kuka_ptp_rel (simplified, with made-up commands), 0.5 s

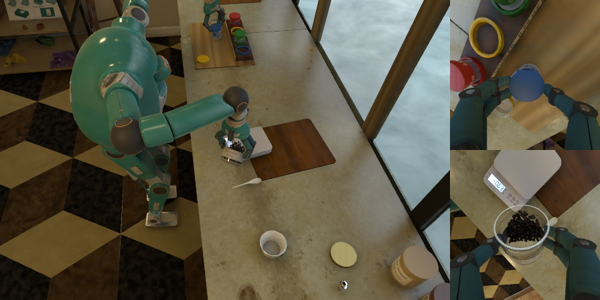R joints 138 104 -117 105 -68 88 -127, 400 -427 130, 4 5 -100, 87 -49 1, 62, tips 0 -43 145, 12 37 146, -12 36 146. L joints 73 105 -54 118 -86 83 -107, 406 431 72, 17 13 -98, -77 -60 -21, 49, tips 0 37 144, 12 -30 146, -12 -28 146. Torso joints 464. Base. Camera 283 -1107 983, 7 62 -78, 99 -10 1

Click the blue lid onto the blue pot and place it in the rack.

R: PTP_REL {A1 0.02, A2 0.06, A3 0.01, A4 0.04, A5 -0.02, A6 0.02, A7 0.00}
R: GRIP(47.9)
L: PTP_REL {A1 0.03, A2 -1.71, A3 -0.11, A4 -3.88, A5 1.83, A6 1.44, A7 -2.77}
L: GRIP(33.6)
